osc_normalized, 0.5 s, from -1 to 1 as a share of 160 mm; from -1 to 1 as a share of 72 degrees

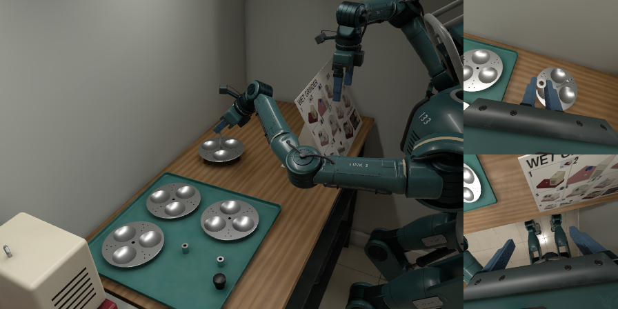R 352 -16 326, 0 0 -100, 0 -100 0, 110. L 713 96 175, 71 2 -71, 4 -100 1, 17. Base. Camera 113 1049 809, 42 -72 -55, -88 -48 -5

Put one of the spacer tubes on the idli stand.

[0.000, 0.000, 0.000, 0.000, 0.000, 0.000, -1.00, 0.180, -0.453, -0.073, 0.000, 0.003, -0.132, 1.00, 0.000, 0.000, 0.000]
